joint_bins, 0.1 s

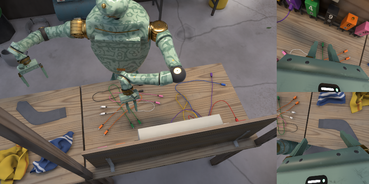R joints -28 60 60 117 130 -113 7, 340 -491 263, 42 30 -86, 58 -82 0, 110. L joints 93 25 -100 117 91 -120 157, 478 106 188, 53 22 -82, 38 -92 1, 34. Torso joints 347. Base. Camera 988 181 1320, -49 -4 -87, -6 100 -1

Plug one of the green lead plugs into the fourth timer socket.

128 128 128 128 128 128 128 255 120 128 123 122 120 130 135 78 128 128 128 128
